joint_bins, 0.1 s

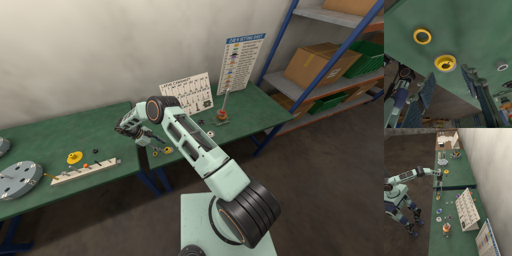R joints -33 76 29 65 128 -82 -17, 445 300 64, 2 -58 -82, 100 3 0, 56. Torso joints 433. Base. Camera -4 131 804, 62 -4 -78, -6 -100 0

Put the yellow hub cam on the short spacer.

129 130 127 130 127 131 129 103 128 128 128 128
